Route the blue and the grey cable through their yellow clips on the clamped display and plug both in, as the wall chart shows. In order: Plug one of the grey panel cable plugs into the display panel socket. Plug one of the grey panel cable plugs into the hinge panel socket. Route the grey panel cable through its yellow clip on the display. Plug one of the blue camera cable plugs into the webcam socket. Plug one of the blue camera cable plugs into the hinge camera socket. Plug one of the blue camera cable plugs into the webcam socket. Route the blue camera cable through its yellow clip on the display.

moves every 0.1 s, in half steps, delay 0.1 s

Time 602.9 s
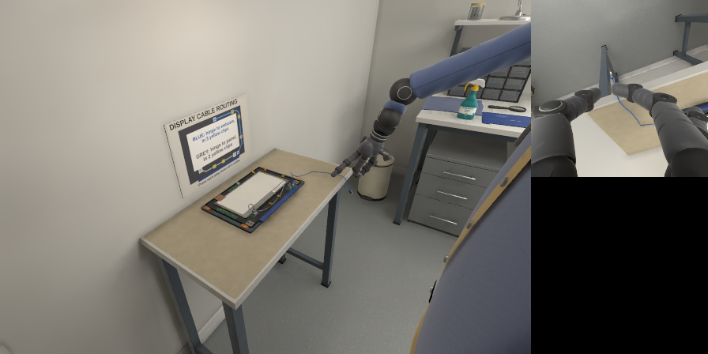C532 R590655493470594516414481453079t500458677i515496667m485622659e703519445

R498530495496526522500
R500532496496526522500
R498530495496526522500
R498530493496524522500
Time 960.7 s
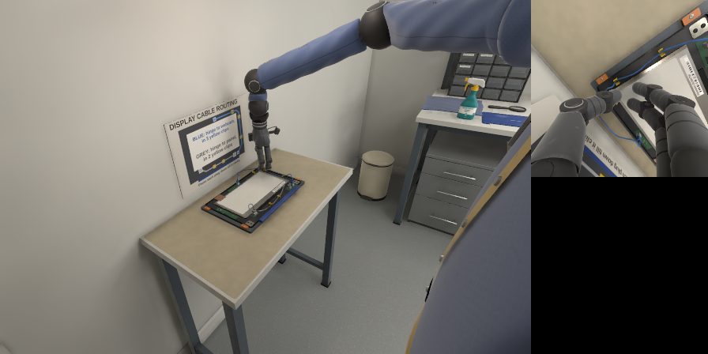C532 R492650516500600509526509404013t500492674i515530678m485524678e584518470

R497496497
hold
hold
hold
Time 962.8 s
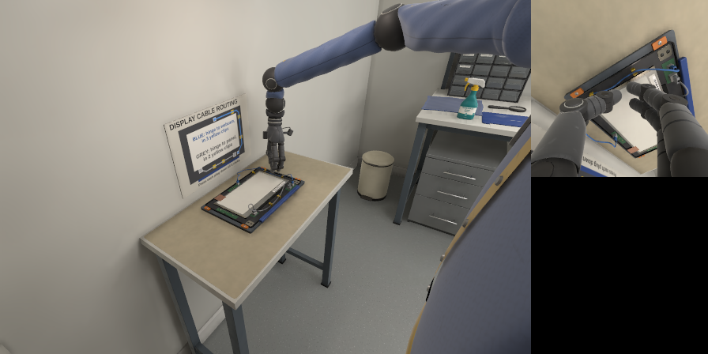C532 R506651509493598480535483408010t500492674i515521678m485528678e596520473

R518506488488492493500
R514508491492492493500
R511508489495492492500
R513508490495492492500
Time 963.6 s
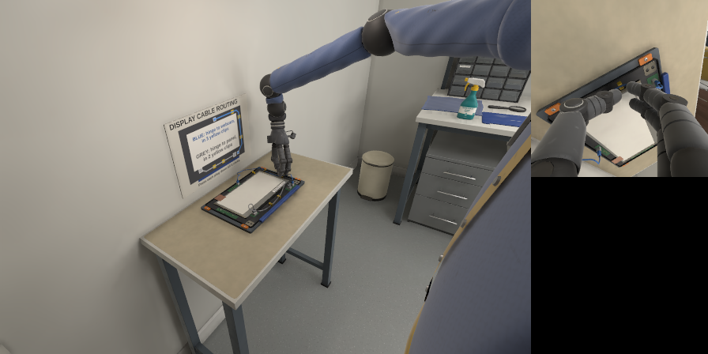C532 R512654506502595468541469414010t500492674i515521678m485528678e587523471

hold
hold
R499504497496498494500
R496510499492498488500
R494514498489498485500e373536457
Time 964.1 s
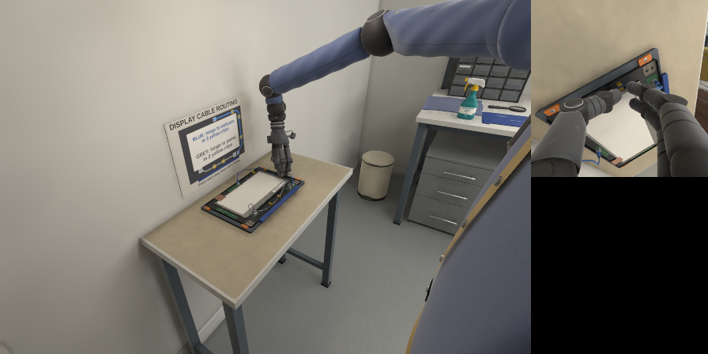C532 R512655506504594466541468415010t500492674i515521678m485528678e584524470

R496512499488500482500e355540442
Re389536455
R498496495498500493500
R506496496
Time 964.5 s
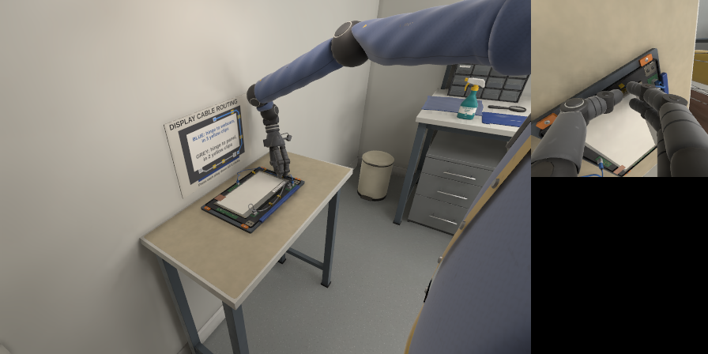C532 R511657507513590459537457418009t500494674i515521678m485528678e561529462

hold
hold
hold
R503498493
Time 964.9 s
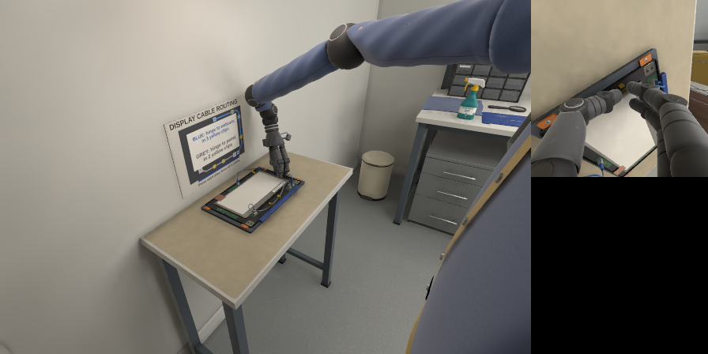C532 R511657507514590459537457418009t500493674i515521678m485528678e560530461

hold
R506500490
R508500490
hold
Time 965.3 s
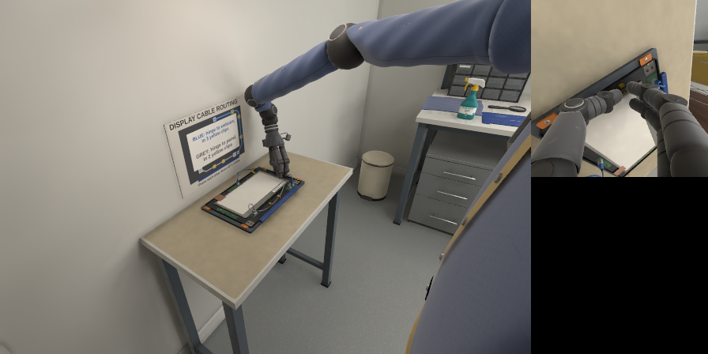C532 R511658506514590459537457418009t500494674i515521678m485528678e560529461

hold
hold
R505500491505498508500e545488522
R505500491511498515500e594472539
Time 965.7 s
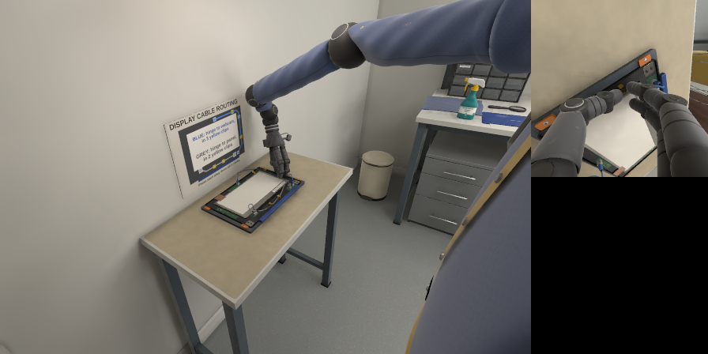C532 R511658506513591460538458418007t500495673i515521678m485528678e565527463

R508498495511498515500
hold
R498498495
hold
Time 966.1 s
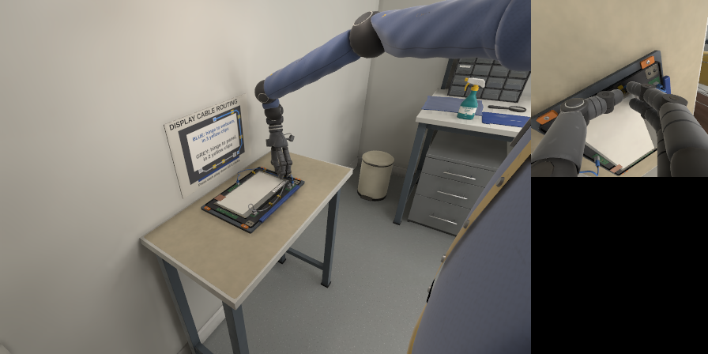C532 R512658506507593465542465416007t500495673i515521678m485528678e576524468

hold
R501500496505500508500
R504500495512498518500
R506498496511498517500
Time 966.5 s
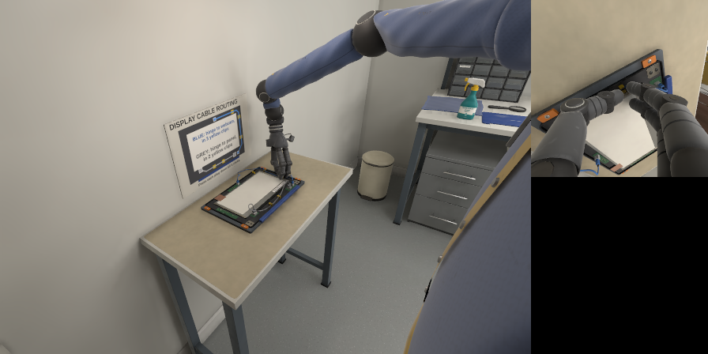C532 R512658506504594467543468415006t500496673i515521678m485528678e580523469

R504498495505500508500
Rt500496502
Rt500497502
hold
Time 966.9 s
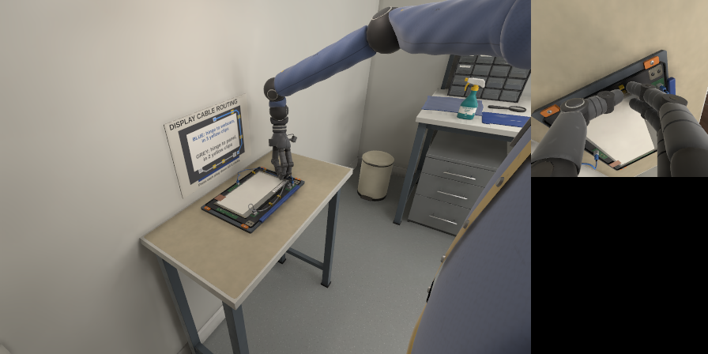C532 R512658506499596471545474415007t500495673i515520678m485528678e590522471

R501500496505500504500
R502500494509498510500
R504498495506498511500t500496502
R501500496
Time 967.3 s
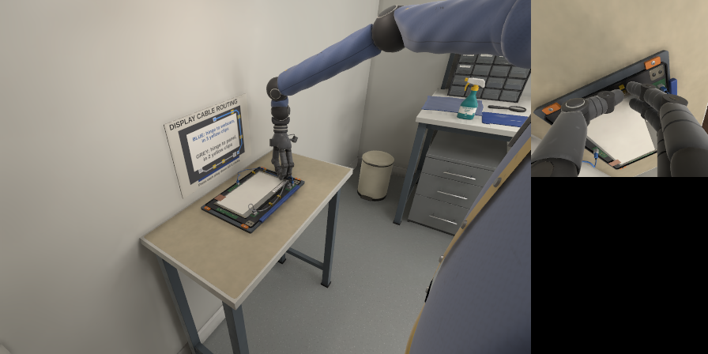C532 R512658506496596474547479414007t500495673i515520678m485528678e594521472

hold
hold
R500498496t500497501
R502494494
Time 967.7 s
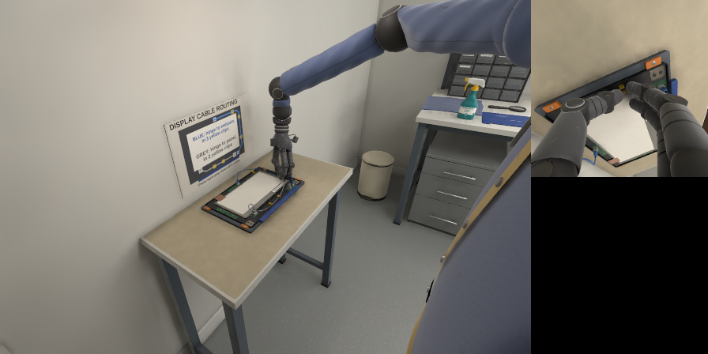C532 R512658506495596474547479414007t500495674i515520678m485528678e597521473

R504490495
R502486494
R500482496
R497480497
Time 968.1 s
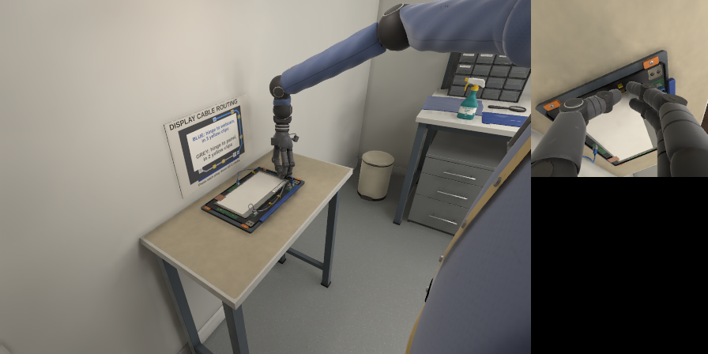C532 R512656505494596474547480414010t500492674i515520678m485528678e598520473

R498484499
hold
hold
hold
hold
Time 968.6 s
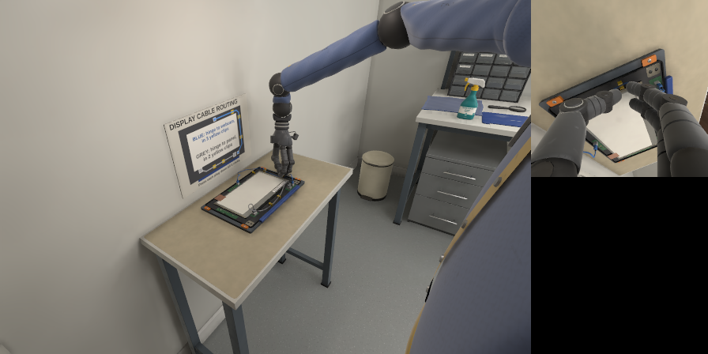C532 R512654506494596474547480414010t500492674i515520678m485528678e598519473

hold
R498494499
R497494501
hold
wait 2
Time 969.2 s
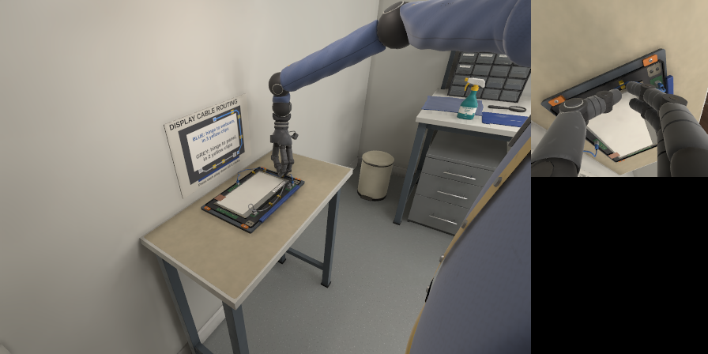C532 R512654506494596474547480414010t500492674i515520678m485528678e598519473

R485488505503510508500
R470480516504518517500
R463476524505522521500
R458478526505520521500
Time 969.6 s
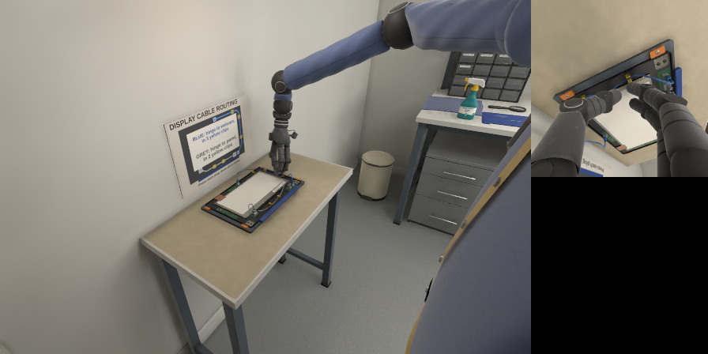C532 R508652509486596477541485410010t500492674i515520678m485528678e602520473

R450484530505516521500
R447488533505512521500
R464492520503508514500
R487494506
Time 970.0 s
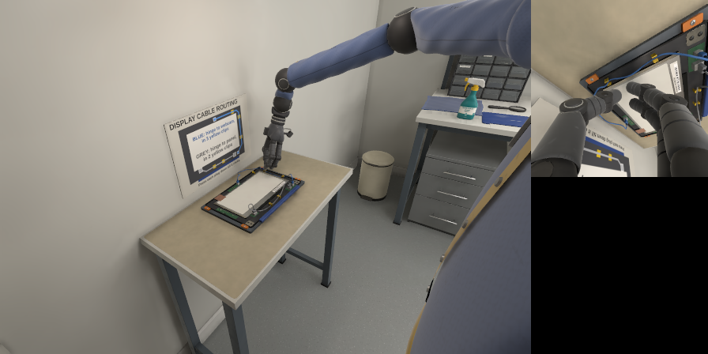C532 R497649516471594482533492406010t500492674i515520678m485528678e606523474

hold
R501496496502500501500
hold
R499498497503500499500
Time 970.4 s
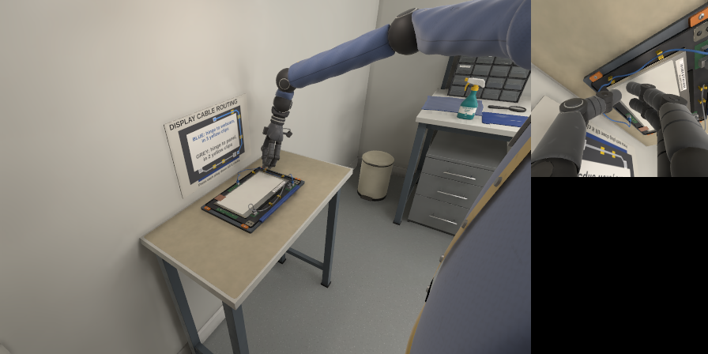C532 R497649516469594483533493406010t500492674i515520678m485528678e607523474

R495498496510502491500
R490498494518502481500
R487496490525502475500e436476494
R487496490527504474500e427474493
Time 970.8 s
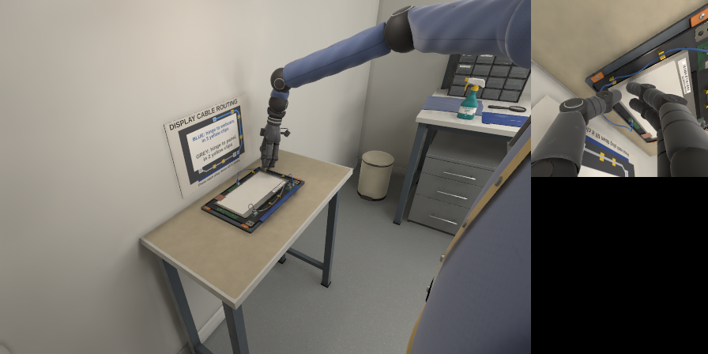C532 R495650516477597491531498405010t500492674i515520678m485528678e603522473

R486496492527504474500
R490498494525504475500
R493498495515502484500
hold
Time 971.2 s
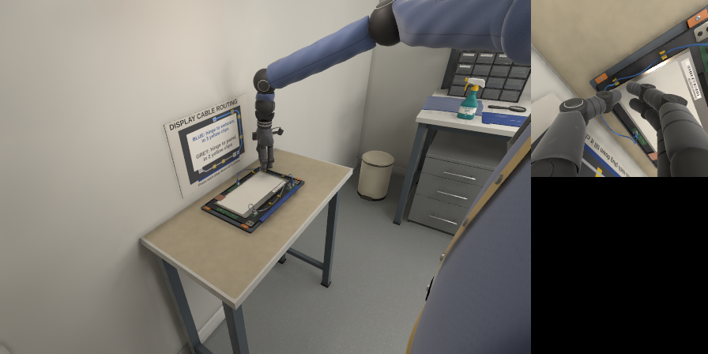C532 R493650515494599508530510405010t500492674i515520678m485528678e591517472

hold
R501496496503500499500
hold
hold
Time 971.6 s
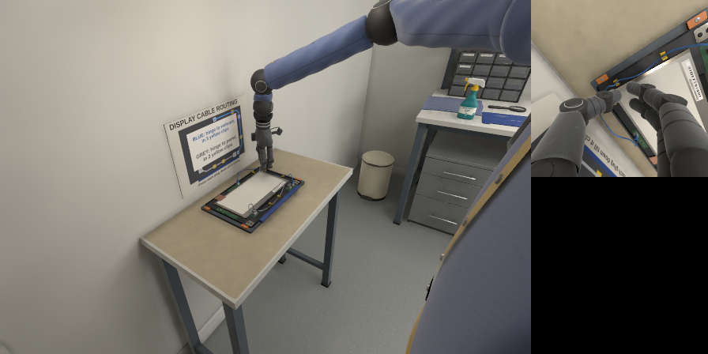C532 R493650516495599510530511405010t500492674i515520678m485528678e589516471

Ri500496500
hold
hold
hold
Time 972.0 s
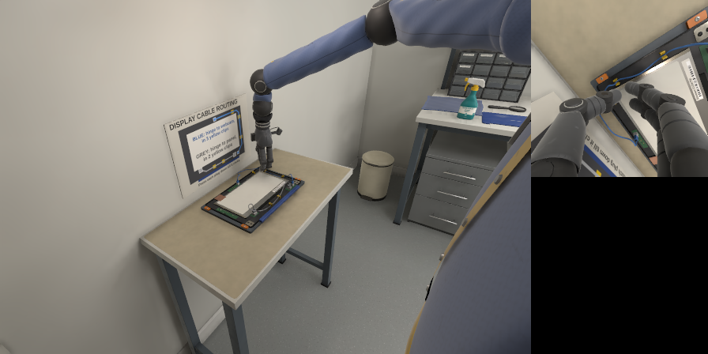C532 R493650515495599510530511405008t500492674i515517678m485528678e588516471

hold
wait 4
R500502504492496510500
R505506510486490520500
R509510516484488526500
